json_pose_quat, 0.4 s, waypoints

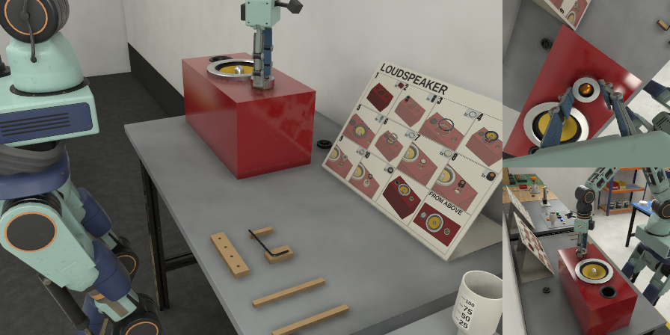R 508 -9 230, 0 0 -100, -67 -74 1, 57. Base. Camera 16 -979 549, 38 80 -47, 90 -43 0
{"arm": {"position": [0.508, -0.009, 0.230], "rotation": [0.003, 0.932, -0.362, 0.000], "gripper": 0.057}, "base": [0.000, 0.000, 0.000]}

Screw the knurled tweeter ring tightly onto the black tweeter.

{"arm": {"position": [0.509, -0.009, 0.230], "rotation": [0.001, 0.671, -0.742, 0.003], "gripper": 0.047}}
